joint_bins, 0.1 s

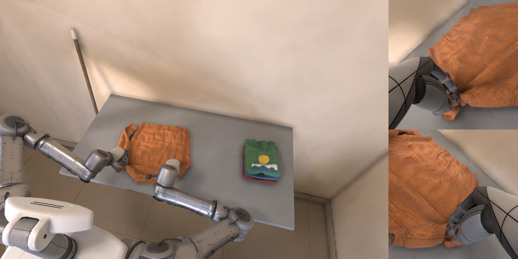R joints 40 47 -58 138 24 -96 75, 519 -130 27, -1 0 -100, 99 11 -1, 0, tips 19 52 131, 22 64 136, 6 59 135, -11 54 131. L joints 82 58 -107 139 27 -73 111, 518 120 29, -1 0 -100, -99 10 1, 0, tips 19 -51 132, 25 -64 137, 6 -59 136, -11 -54 132. Torso joints 696. Base. Camera 2 -356 1104, 60 13 -79, 23 -97 1

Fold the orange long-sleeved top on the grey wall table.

127 128 127 128 124 129 128 0 128 128 128 128 128 128 128 128 128 128 128 128 125 128 127 128 122 127 129 0 128 128 128 128 128 128 128 128 128 128 128 128 128 128 128 128
